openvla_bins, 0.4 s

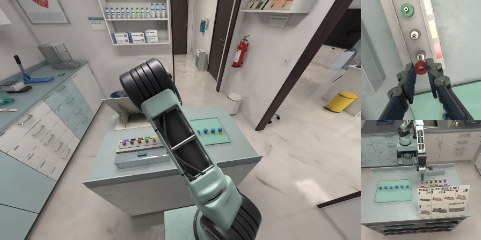R -136 75 794, 0 73 68, -16 -67 72, 21. Base. Camera 1572, 0 -73 -68

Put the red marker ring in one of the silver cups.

128 144 142 128 129 127 28 128 128 128
